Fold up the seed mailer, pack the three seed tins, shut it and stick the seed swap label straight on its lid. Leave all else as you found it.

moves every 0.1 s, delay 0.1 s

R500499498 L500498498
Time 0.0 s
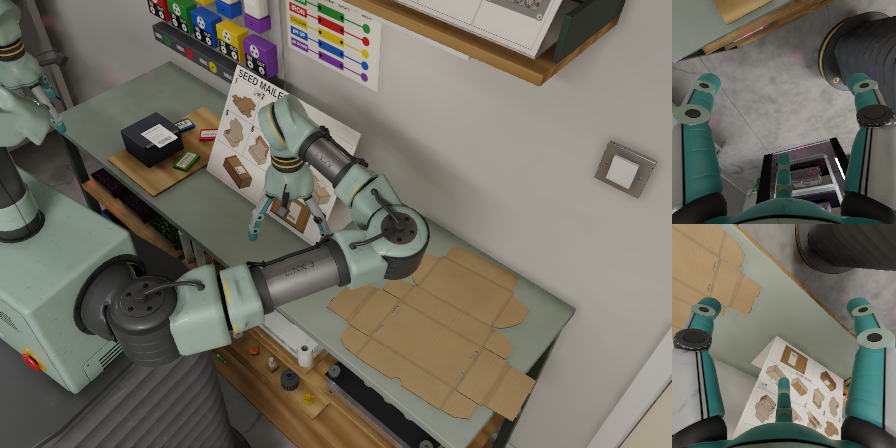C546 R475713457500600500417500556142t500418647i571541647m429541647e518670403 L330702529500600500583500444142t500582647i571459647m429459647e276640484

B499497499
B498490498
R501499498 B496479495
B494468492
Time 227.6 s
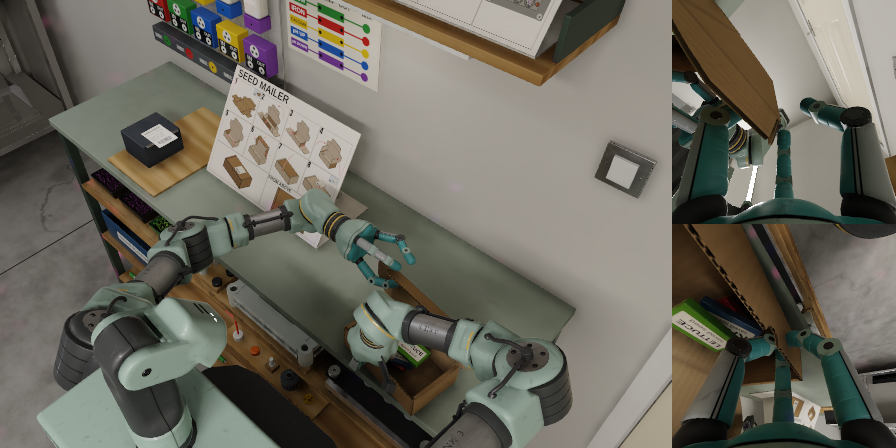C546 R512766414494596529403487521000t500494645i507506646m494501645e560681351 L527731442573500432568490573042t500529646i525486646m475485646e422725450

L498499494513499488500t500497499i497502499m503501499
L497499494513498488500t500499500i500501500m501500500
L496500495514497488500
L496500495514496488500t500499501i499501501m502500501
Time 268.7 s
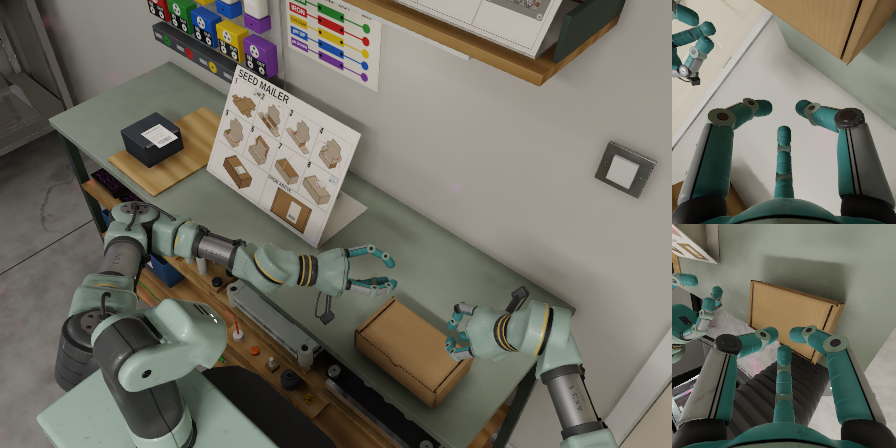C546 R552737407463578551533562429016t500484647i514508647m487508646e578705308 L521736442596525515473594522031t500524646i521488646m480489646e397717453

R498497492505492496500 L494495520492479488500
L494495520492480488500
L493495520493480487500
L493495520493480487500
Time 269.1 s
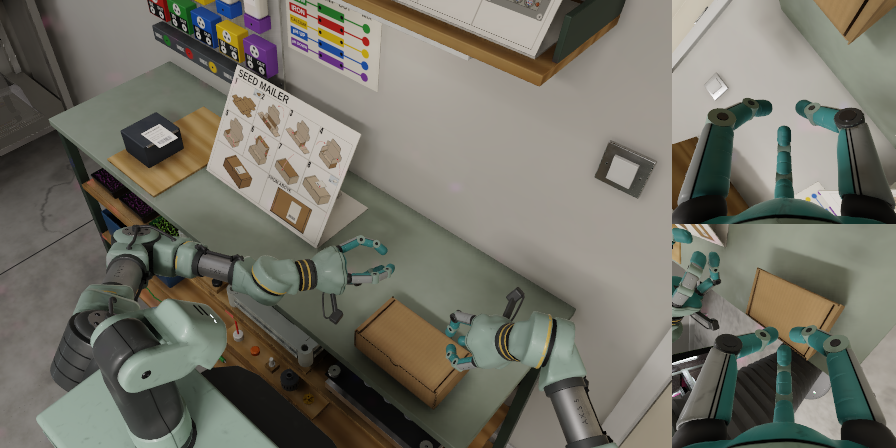C546 R551736403462577552545564438016t500484647i514508647m487508646e579705304 L519734450592514537482598506031t500524646i521488646m480489646e397731447

L494495519494481487500e512532483
L495496513495486491500
L497497507
L498498502499496498500
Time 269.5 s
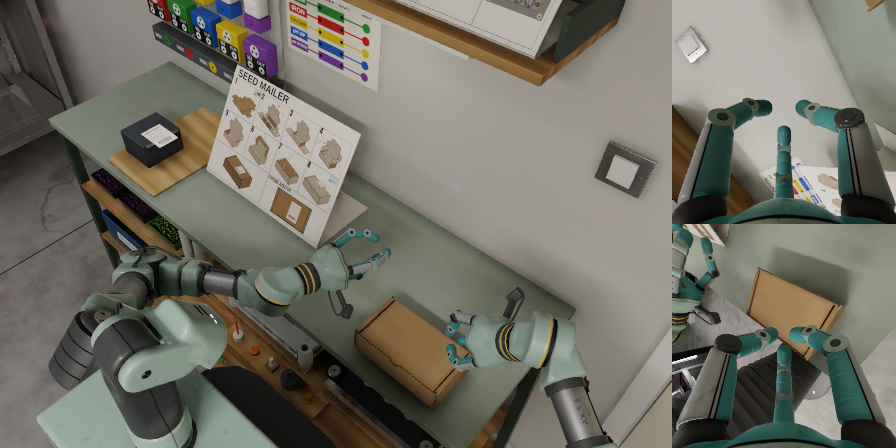C546 R551736403462577552545564438016t500484647i514508647m487508646e579705304 L517733456585507552494600498031t500524646i521488646m480489646e400738443

hold
hold
hold
hold
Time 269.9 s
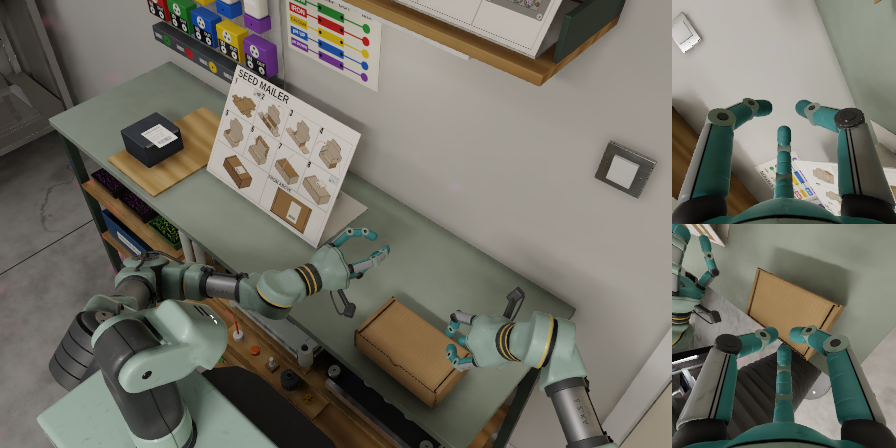C546 R551736403462577552545564438016t500484647i514508647m487508646e579705304 L517733457584506555495600497031t500524646i521488646m480489646e400740442

hold
hold
R498499500 L500498498
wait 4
B501503503
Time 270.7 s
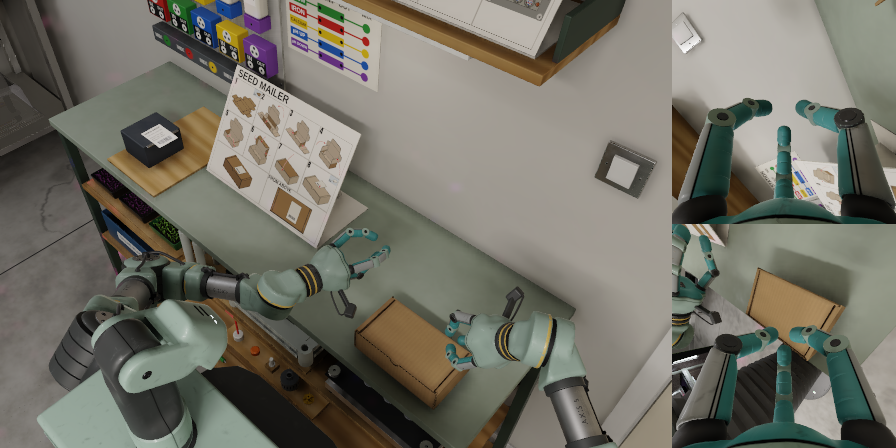C546 R551736404462577552545564438016t500484647i514508647m487508646e579705305 L517733456584506554495600497031t500524646i521488646m480489646e401740442

B505510514
R499498500 B510521529
B515533545
B519544557
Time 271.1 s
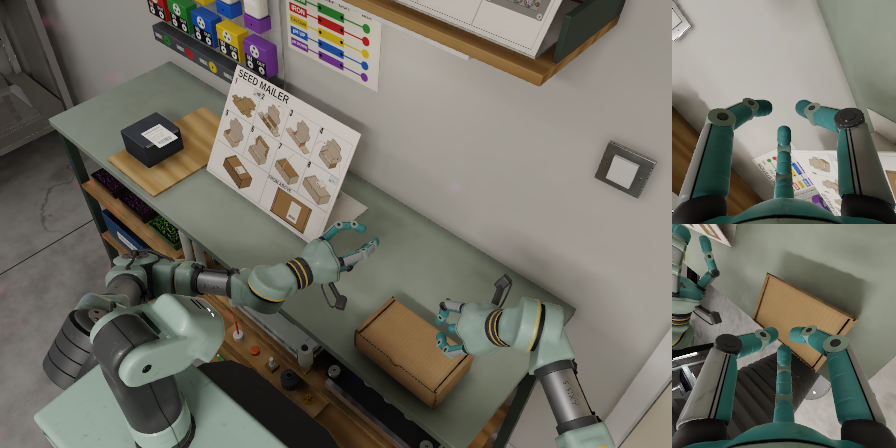C546 R543736417458576550549565442016t500484647i514508647m487508646e577705322 L506732467580506560495600497031t500524646i521488646m480489646e389740446

B523552568
B525557575
B525559578
B524558578
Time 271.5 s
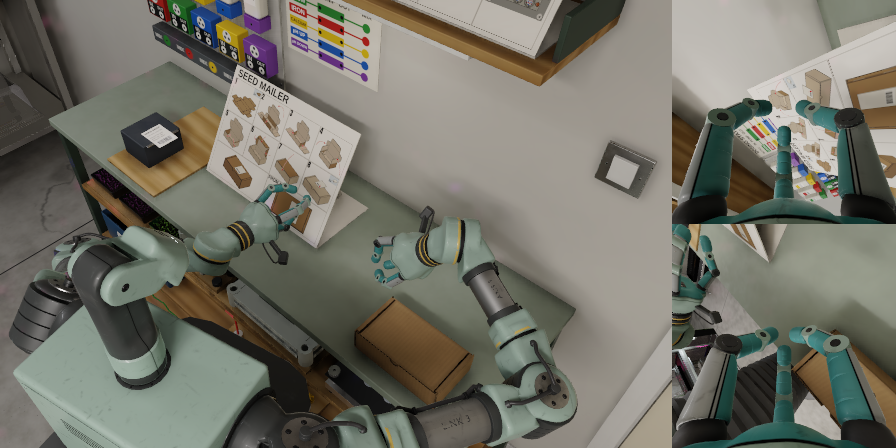C546 R510736458449577540560564453016t500484647i514508647m487508646e564705370 L464733500566506575496600496031t500524646i521488646m480489646e355740454

B523555574
B521550567
L500498498 B518542556
B514532543
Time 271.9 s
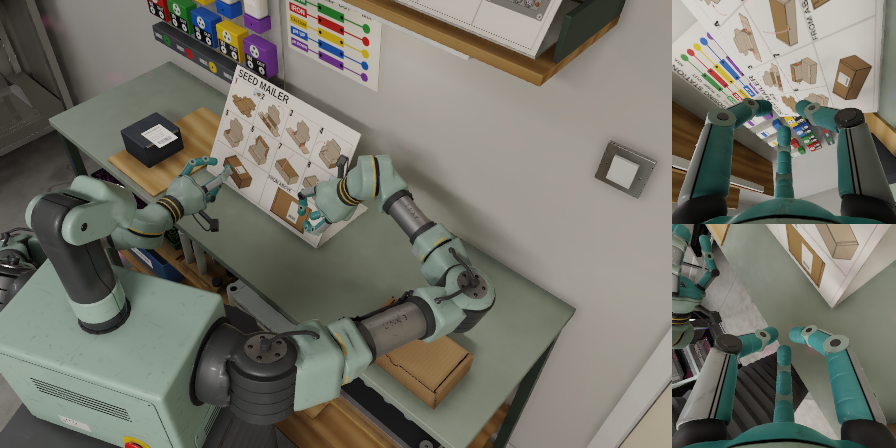C546 R474736488443577529568564465016t500484647i514508647m487508646e543705411 L420733520551506586497600495031t500524646i521488646m480489646e323740455

B510520527
B505509512
hold
hold
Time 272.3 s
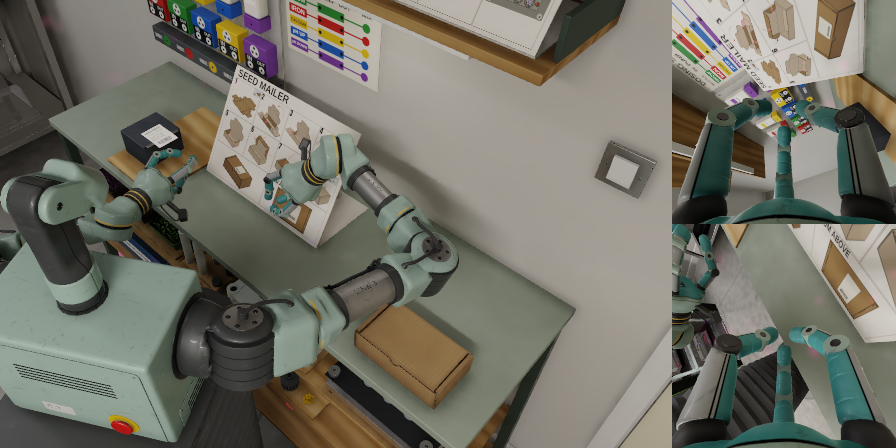C546 R463736494442577526570564468016t500484647i514508647m487508646e537705421 L408733524547506588498600495031t500524646i521488646m480489646e314740455

hold
hold
hold
hold
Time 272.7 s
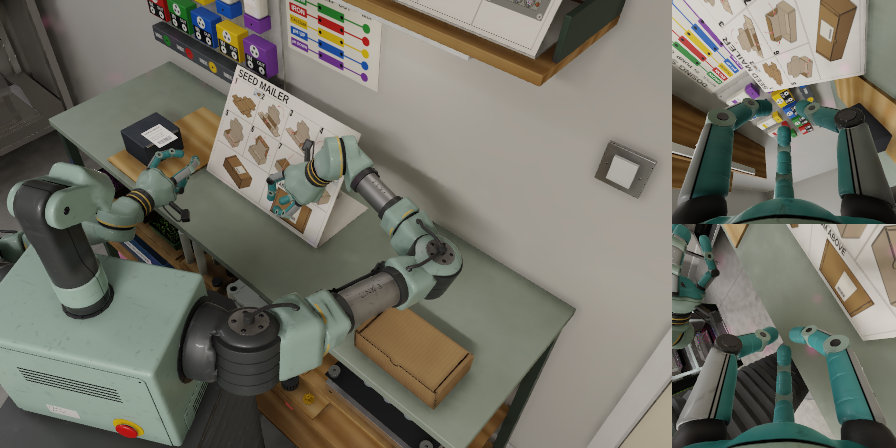C546 R464736494441577527570564468016t500484647i514508647m487508646e537705421 L409733524547506588497600495031t500524646i521488646m480489646e314740455

hold
hold
L484498515501500499500
L467499532502501498500
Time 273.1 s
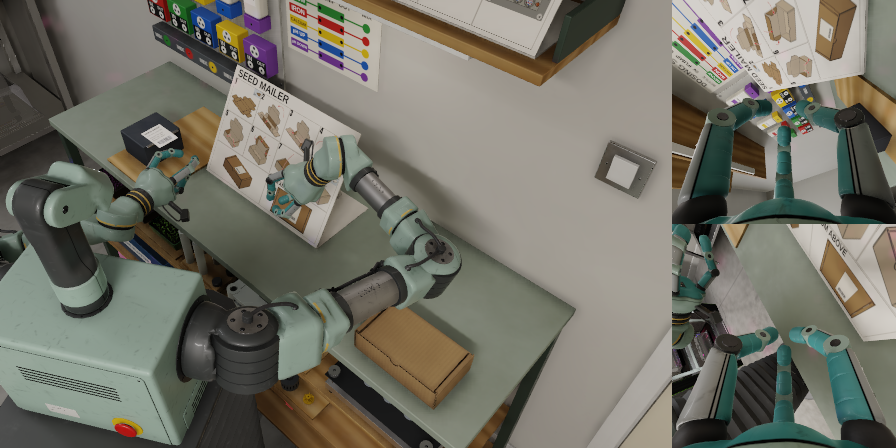C546 R464736494441577527570564468016t500484647i514508647m487508646e537705421 L409733524547506588497600495031t500524646i521488646m480489646e314740455

L451499547503501498500
L446498552504502498500e470475494
L445498552502501499500
L446497552500501501500
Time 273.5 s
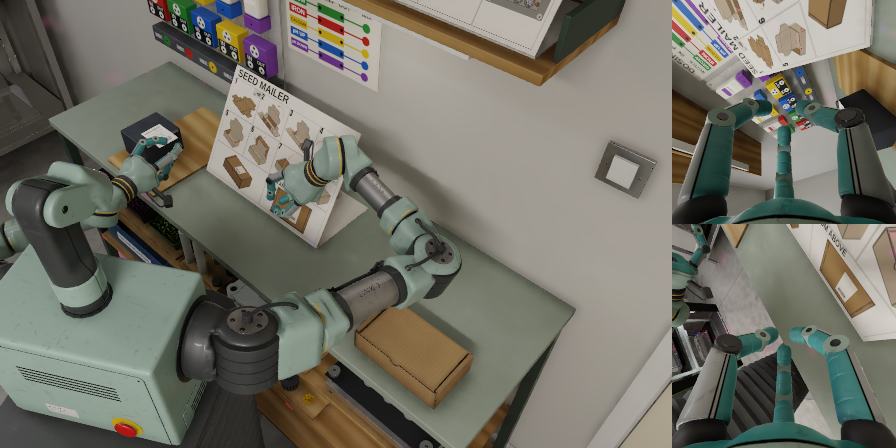C546 R464736494442577527570564468016t500484647i514508647m487508646e537705421 L393733540548501588500600499031t500524646i521488646m480489646e304732452

L446497551498500502500
L449497549497499502500
L463497535
L479498519
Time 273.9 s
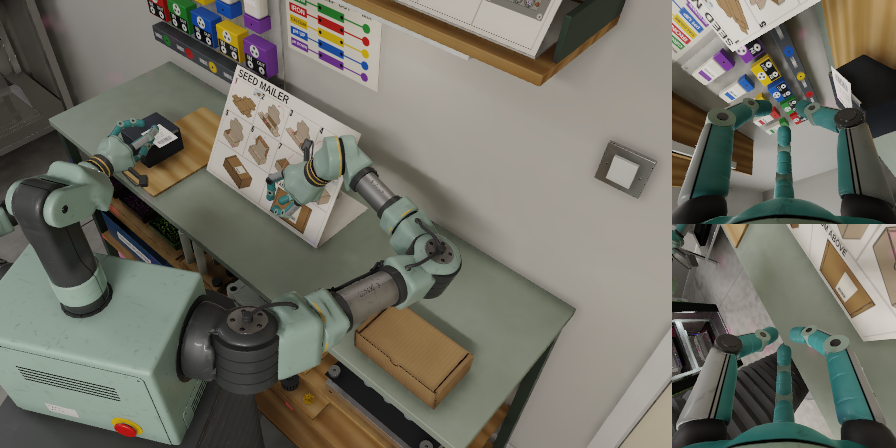C546 R464736494442577527570564468016t500484647i514508647m487508646e537705421 L377732556548504588498600496031t500524646i521488646m480489646e300725453

hold
hold
hold
hold
L500510497500500501500
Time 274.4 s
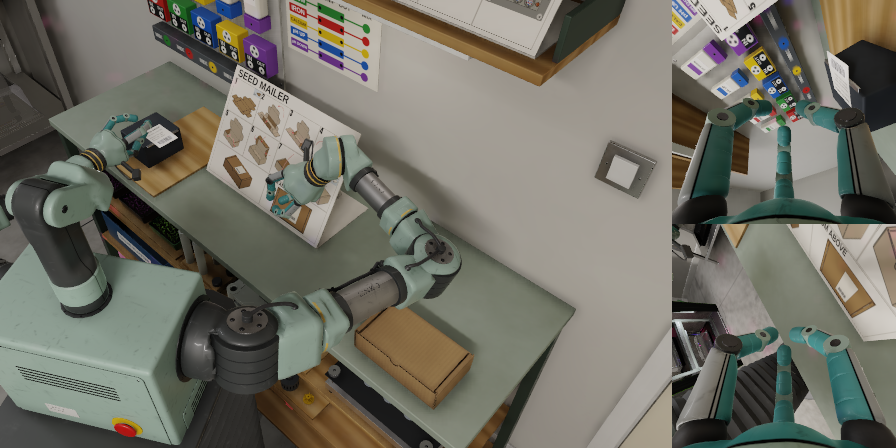C546 R464736494441577527570564468016t500484647i514508647m487508646e537705421 L375732558547505588498600496031t500524646i521488646m480489646e300725453

L499521495
L499532494500501500500
L498535493e509528489
L499536493500501500500e511530488
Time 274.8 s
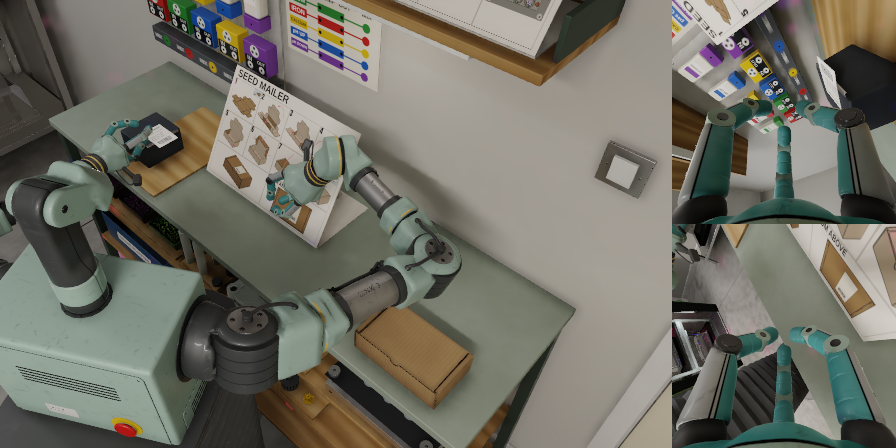C546 R464736494442577527570564468016t500484647i514508647m487508646e537705421 L375738557548505588497600496031t500524646i521488646m480489646e301729452

L499536495500501500500e514530489
L504532503
L508526512500501500500
L511516519
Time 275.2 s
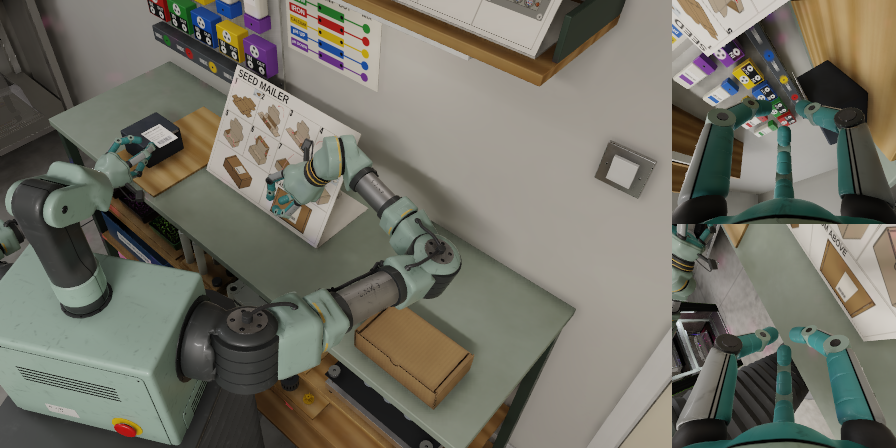C546 R464735494442577527570564468016t500484647i514508647m487508646e537705421 L375751557549505587498600495031t500524646i521488646m480489646e306740448

L513508521
R500499499 L513502522
L513499521
L513498521
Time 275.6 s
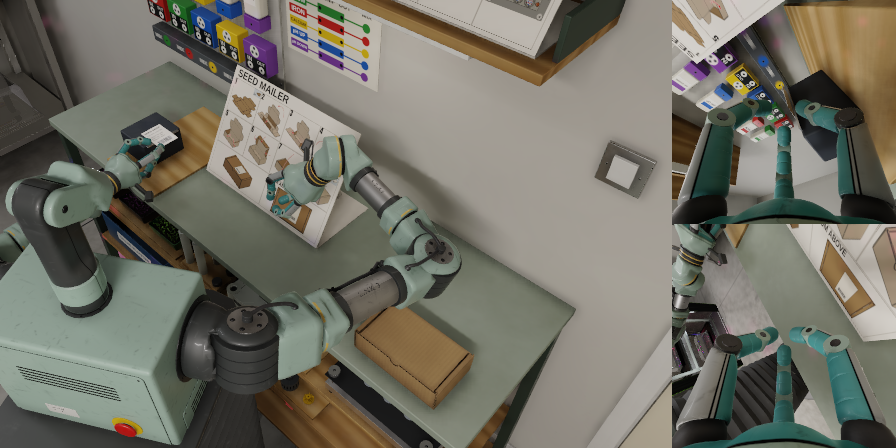C546 R464736494442577527570564468016t500484647i514508647m487508646e537705421 L379754564549505587497600496031t500524646i521488646m480489646e315742453

L512498520t500496500i497502500m503501500
L509499514m504502500
Lt500495500i497502500
L502499502t500495500i497502500m504502500
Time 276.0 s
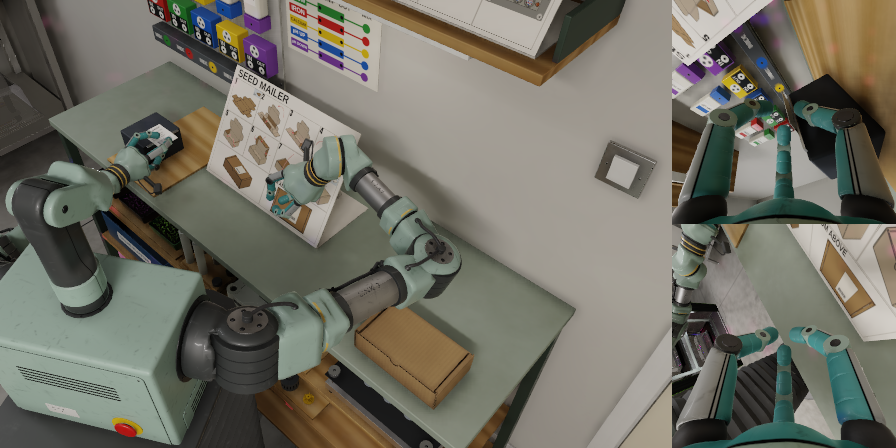C546 R464736494442577527570564468016t500484647i514508647m487508646e537705421 L382754570549505587497600496025t500520646i518489646m482490646e320742456

Li497502500m503502500
Lt500495500i496502500m504502500
Lt500495500i496502500m504502500
Lt500495500i496502500m504502500
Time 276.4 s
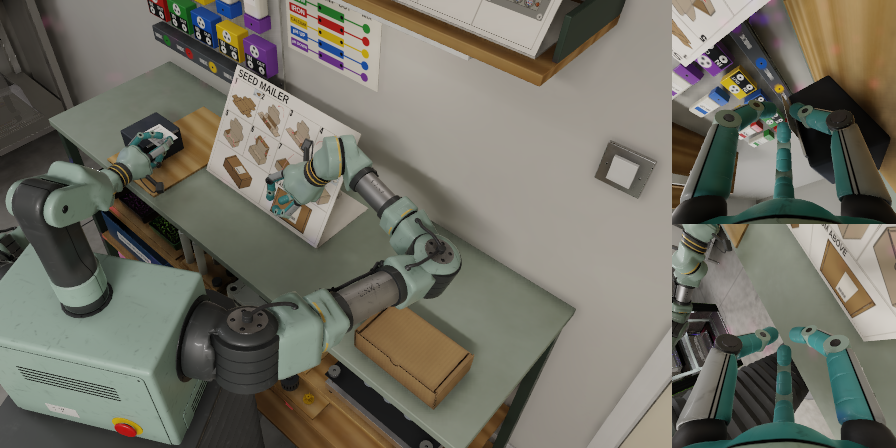C546 R464736494441577527570564468016t500484647i514508647m487508646e537705421 L383754570549505587497600496017t500516646i515491646m486492646e321743457

Lt500495500i496502500m504502500
Lt500495500i496502500m504502500
Lt500495500i496502500m504503500
Lt500495500i500501500m504503500
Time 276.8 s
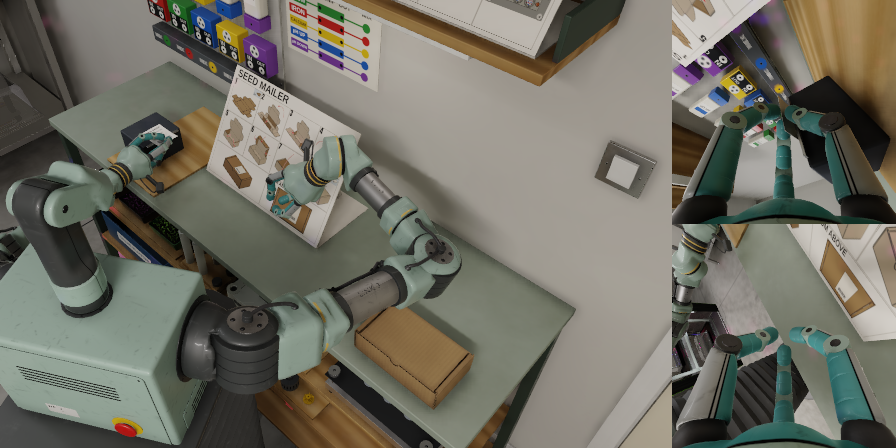C546 R464736494441577527570564468016t500484647i514508647m487508646e537705421 L383754570549505587497600495005t500509647i511493647m491494647e321743457

Li501501500m504503500
Lt500489493i485510491m513508491
Lt500478485i472518478m526516478
L500498499t500470476i464522465m533520465
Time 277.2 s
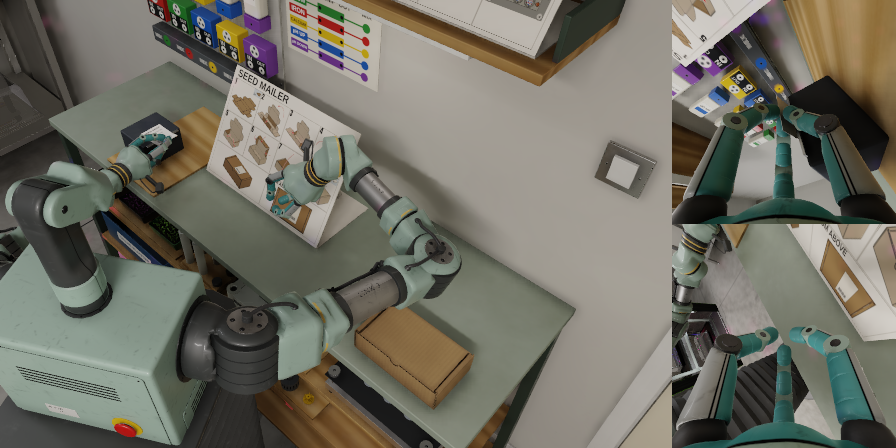C546 R464736494442577527570564468016t500484647i514508647m487508646e537705421 L382754570549505587497600495002t500507648i510493647m494495647e321743457

Lt500475482i473518476m525517476
Lt500479486i477515481m523515480
L500495497
L501491496t500478485i476516479m524516478
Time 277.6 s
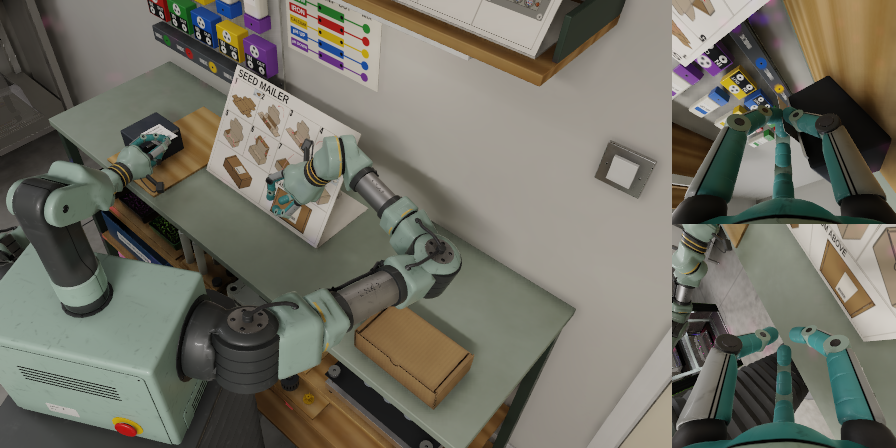C546 R464736494441577527570564468016t500484647i514508647m487508646e537705421 L383754570549505587497600496000t500506646i506495645m496496645e321742457

L502488495t500475482i473518475m527517474
L503485495t500476484i474517477m526517476
L504480495t500479486i477515481m523515480
L505473495
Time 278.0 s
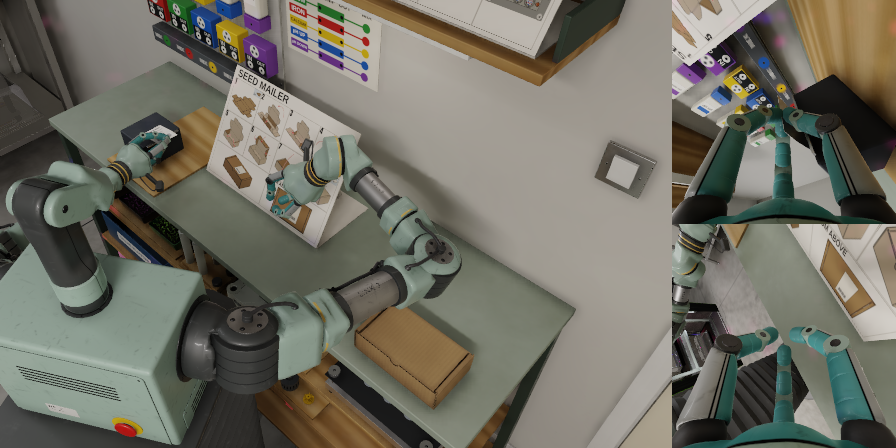C546 R464736494441577527570564468016t500484647i514508647m487508646e537705421 L383752569549505587497600495000t500506646i506495645m496496645e319740457

L505470494
L504469494
L503477495
hold
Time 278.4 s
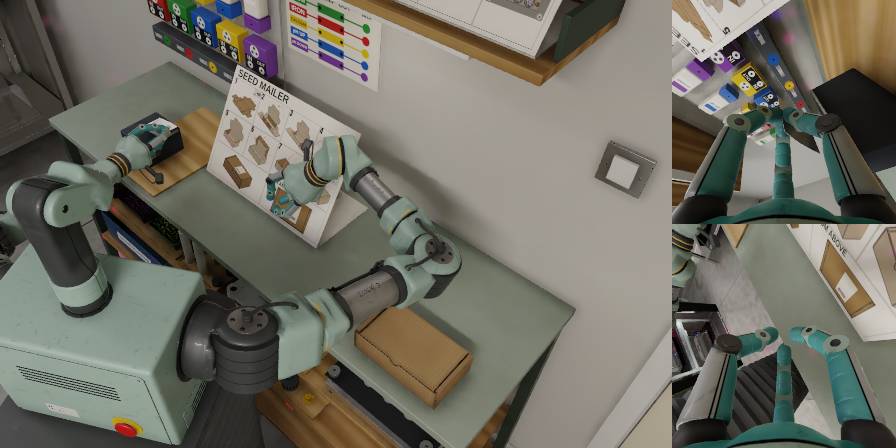C546 R464736494441577527570564468016t500484647i514508647m487508646e537705421 L385743568549505587497600496000t500506646i506495645m496496645e313731460

hold
hold
hold
L505484493499507497500
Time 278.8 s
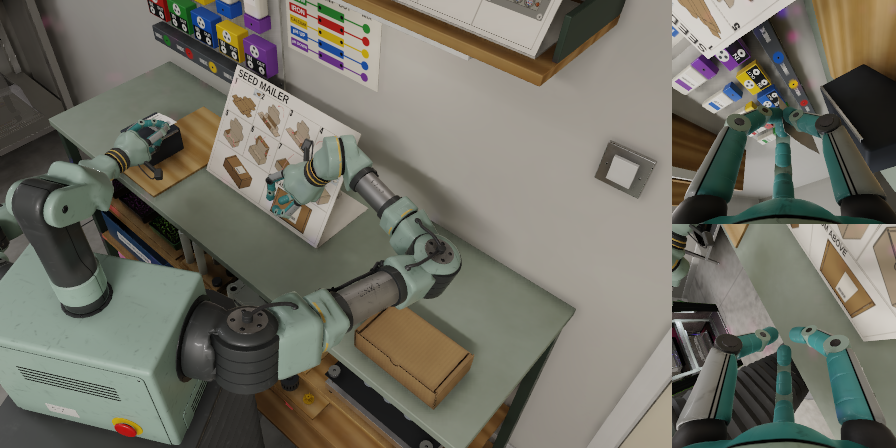C546 R464736494441577527570564468016t500484647i514508647m487508646e537705421 L385741568549505587497600495000t500506646i506495645m496496645e313730461

L510471486497513494500
L520470473495518492500
L528480463494520491500
L535492455493521492500
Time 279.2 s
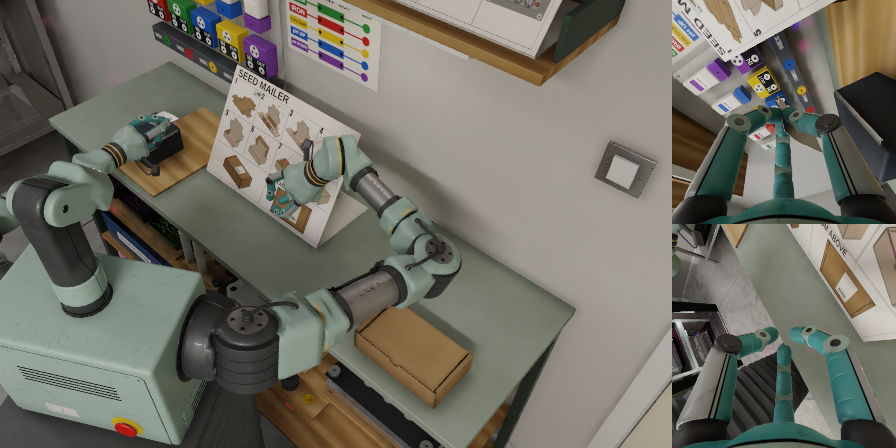C546 R464736494441577527570564468016t500484647i514508647m487508646e537705421 L389734563560505580503600492000t500506646i506495645m496496645e308724461

L538496452492521492500t500478485i476516479m524516478
L538497451491521493500
L538497451491521494500
L539497451490521495500
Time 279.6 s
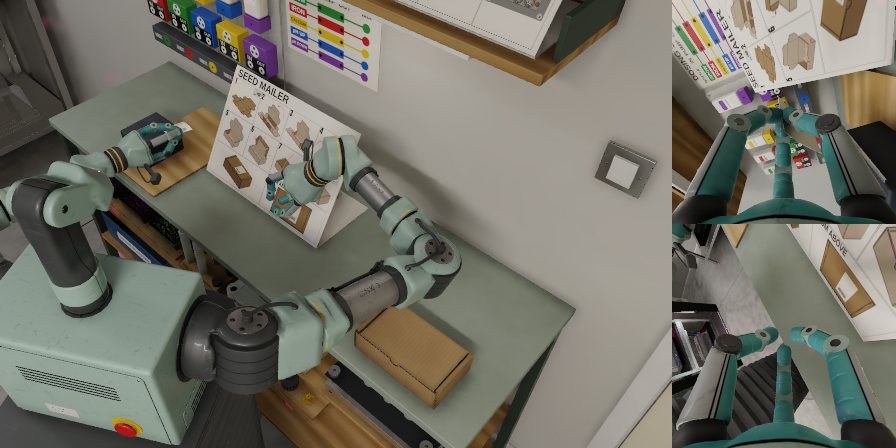C546 R464736494441577527570564468016t500484647i514508647m487508646e537705421 L400733550575505566508598483000t500506646i506495645m496496645e307723460

L539497452490521496500
L539497452489521497500t500479486i477515481m523515480
L539497452488521498500t500478485i476516479m524516478
L539497452487520499500t500479486i477515481m523515480e511483515
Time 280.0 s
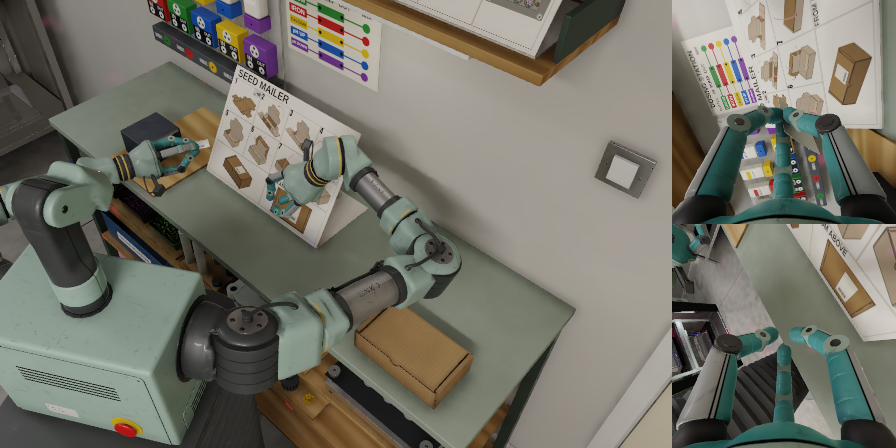C546 R464736494441577527570564468016t500484647i514508647m487508646e537705421 L414732532590507544507595469000t500506646i506495645m496496645e307718463

L539497452487520500500
L539497452487520501500
L539497452486519502500
L539497452486519503500
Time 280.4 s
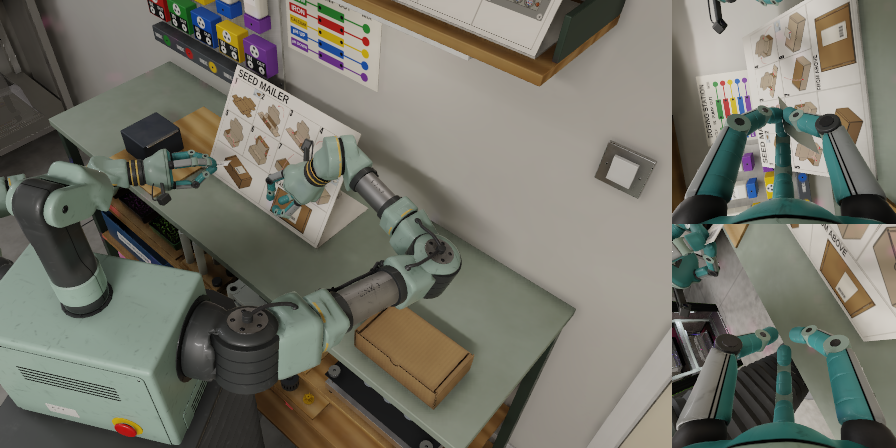C546 R464736494441577527570564468016t500484647i514508647m487508646e537705421 L427732516597512522499589455000t500506646i506495645m496496645e311712468

L540497452485518504500
L540497452485518505500
L538497454486517506500
L527498466490512505500
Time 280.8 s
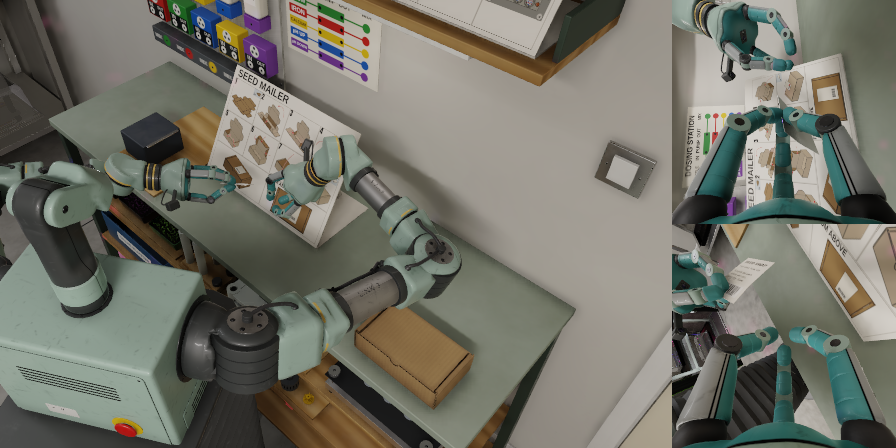C546 R464736494442577527570564468016t500484647i514508647m487508646e537705421 L440732501598517500486580442000t500506646i506495645m496496645e320705475

hold
hold
L500498497
hold
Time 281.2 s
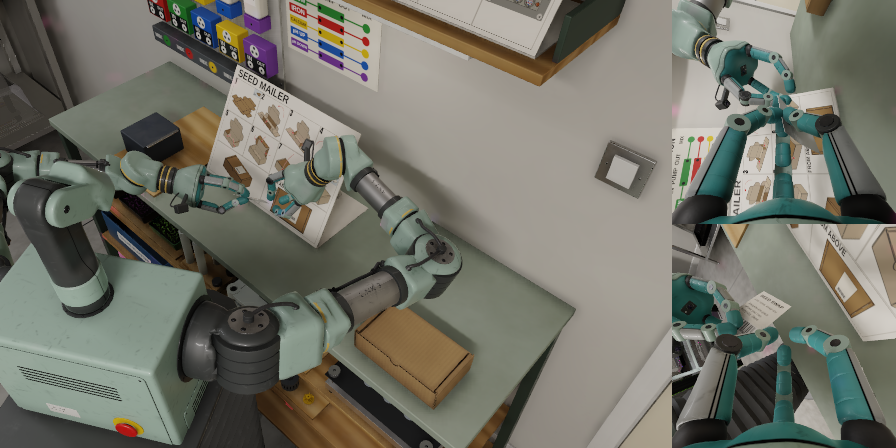C546 R464736494441576527570564468016t500484647i514508647m487508646e537705421 L445732494597521491478576439000t500506646i506495645m496496645e323702477

hold
B499498497
B495490486
B488479471
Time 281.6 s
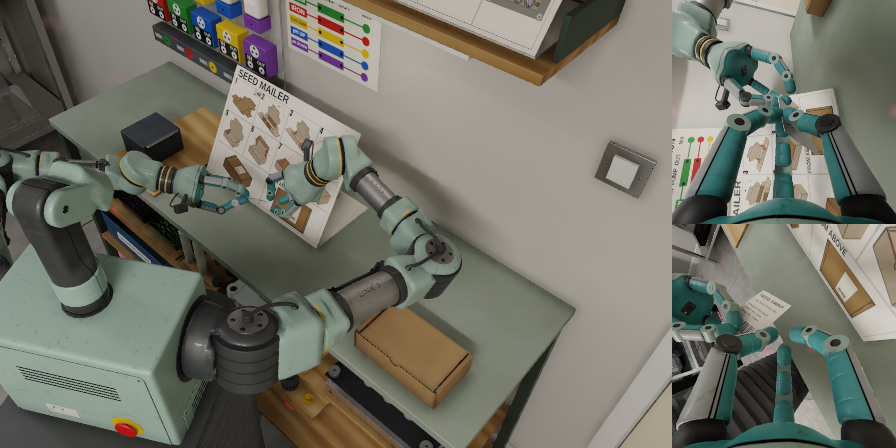C546 R465736494442577527570564468016t500484647i514508647m487508646e538705419 L446732494597521490478576439000t500506646i506495645m496496645e326702477

B481467455
B476458442
B471451432
B468446425
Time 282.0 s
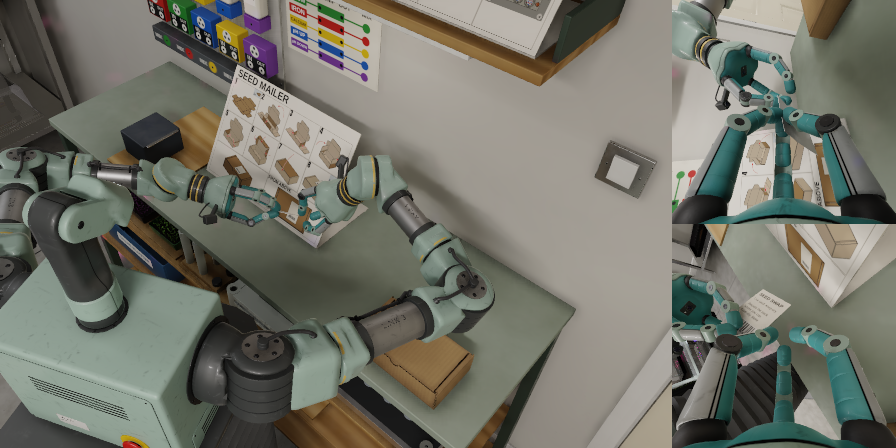C546 R492736474446577534565564459016t500484647i514508647m487508646e557705386 L473732477595521477470576442000t500506646i506495645m496496645e355701476

B466444422
B467445422
B468449427
B472454435
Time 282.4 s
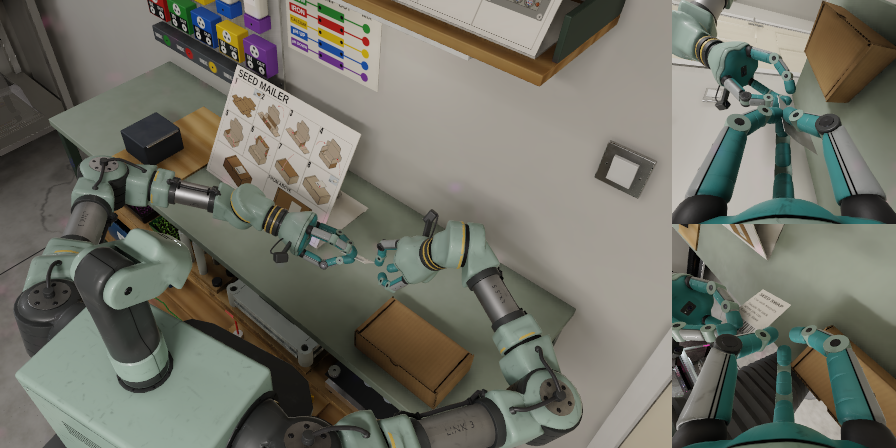C546 R526736440453576544556564448016t500484647i514508647m487508646e571705348 L508732447589521460459576449000t500506646i506495645m496496645e386702469

B477461446
B484471460
B491483476
hold
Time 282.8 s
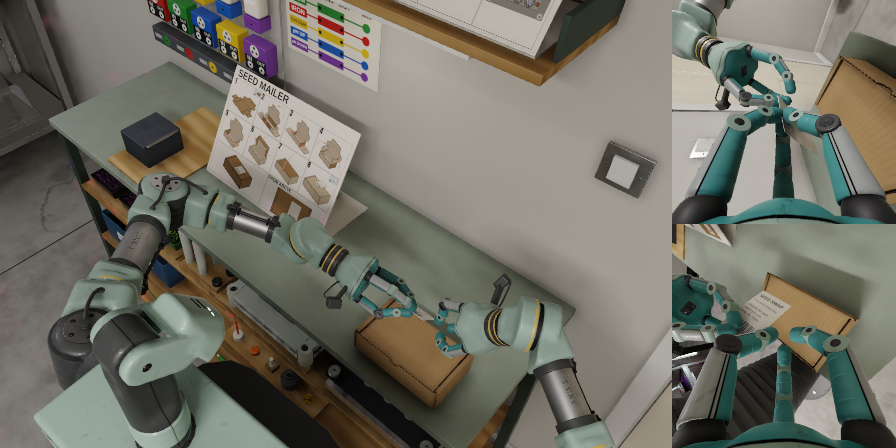C546 R548735407460576551547565440016t500484647i514508647m487508646e578705310 L531731416582521447452576456000t500506646i506495645m496496645e415702458

hold
hold
hold
hold
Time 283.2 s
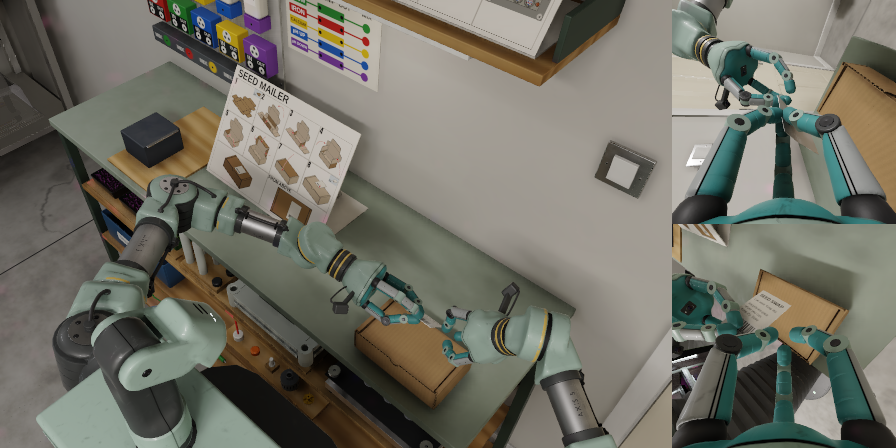C546 R549736406461577551546564439016t500484647i514508647m487508646e579705307 L533732415581520445452576456000t500506646i506495645m496496645e418702457

hold
hold
hold
hold
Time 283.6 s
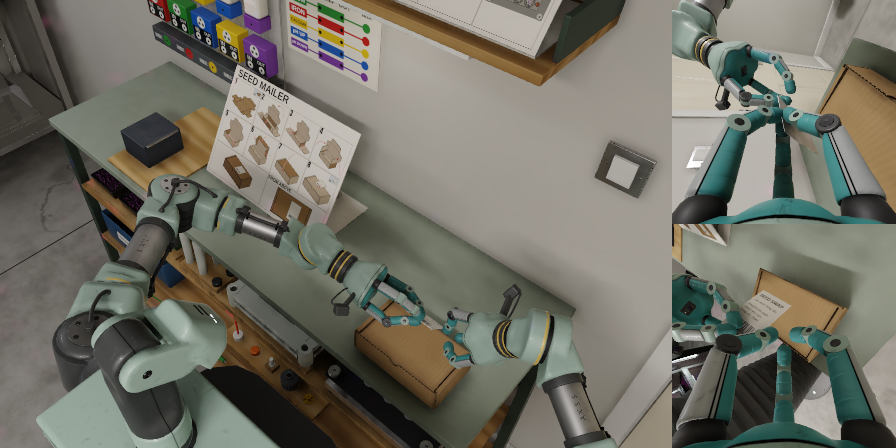C546 R550736405461576552546564439016t500484647i514508647m487508646e579705306 L533732414581521445451576457000t500506646i506495645m496496645e418702457

hold
hold
hold
R500506506t500505500i496497500m503498501 L502514500
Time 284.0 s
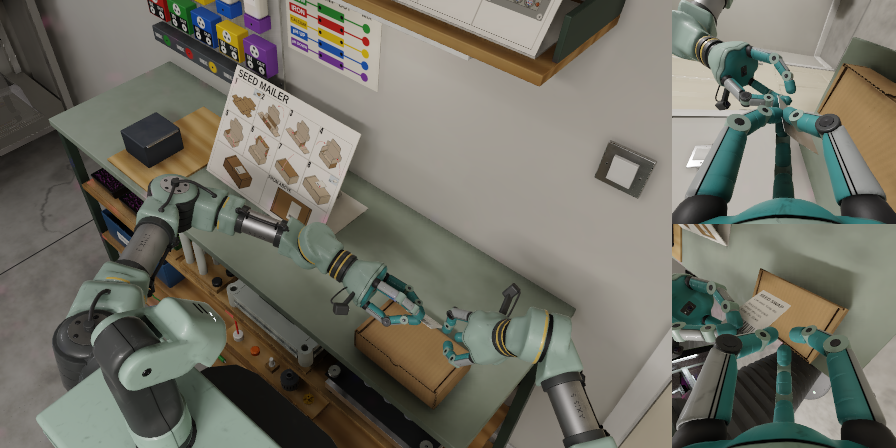C546 R550736405461577551546564439016t500484647i514508647m487508646e579705306 L533732414581521445451576456000t500506646i506495645m496496645e418702457

R500513513 L504529502
R500520519t500505500i495497500m504497500 L506543503500501500500
R500522522500501500500t500505500i495497500m505497500 L506544504
R501522522t500505500i495497500m505497500 L503535500
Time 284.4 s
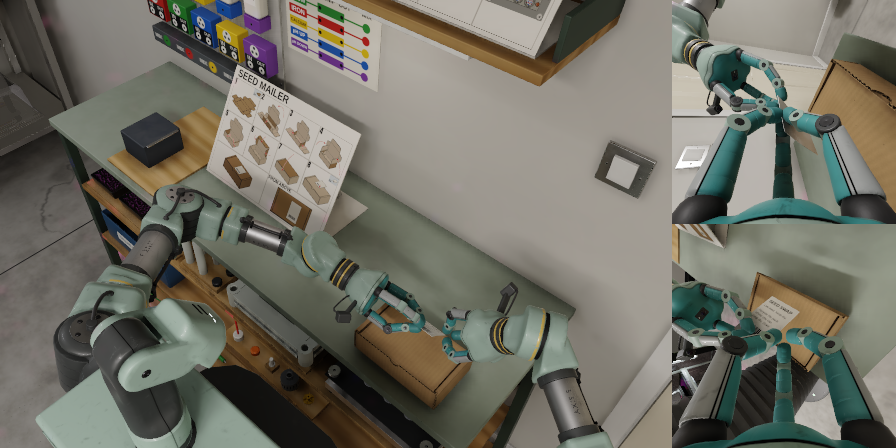C546 R550740409461576551546564439006t500489647i509505647m490506647e578707309 L535741415581521445451576457000t500506646i506495645m496496645e419707456

R499522521t500505500i495497500m505497500 L499523497
R496520521t500503498i495497497m505497497 L496513494
R491519520t500507497i491495495m509495495 L494509494
R485516520500501500500t500506497i493496496m506496496 L494508494
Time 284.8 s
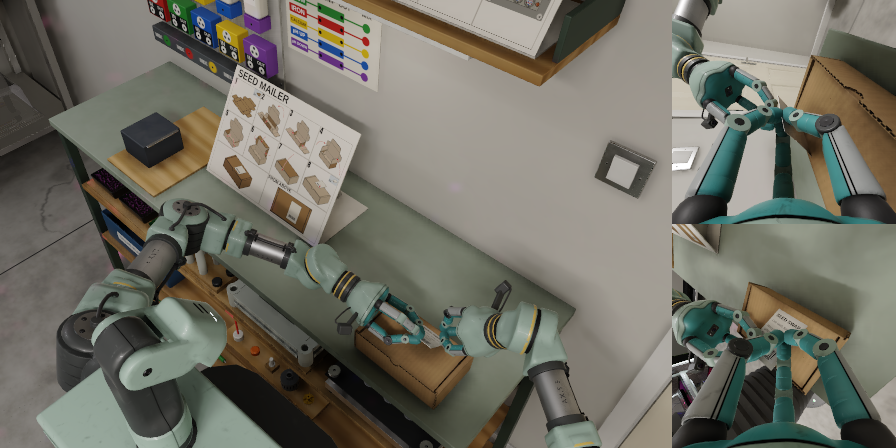C546 R549748417461576552545564438000t500492647i506503647m493504647e575711317 L534749414581521445451576457000t500506646i506495645m496496645e420715454

R482514518t500505498m506497497 L494507495
R485509512t500505498 L496505496
R491504506
hold
